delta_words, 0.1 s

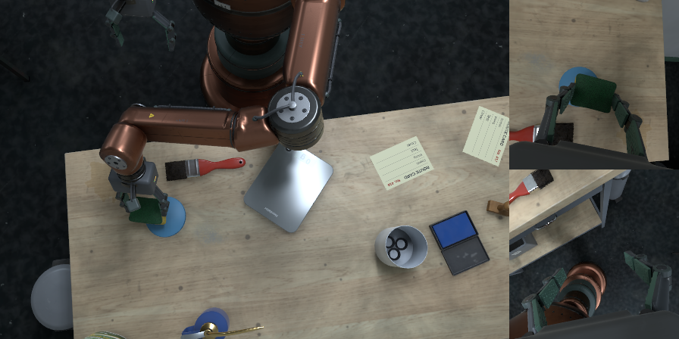R -296 1040 537, -3 96 -27, -99 0 10, 126. L -288 1087 105, -4 93 -37, -99 -1 10, 80. Camera 1159, -1 98 18, 100 1 0

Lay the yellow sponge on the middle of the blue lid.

R right 0 L right 33 down 1 near 12 tipaway 0 close 1
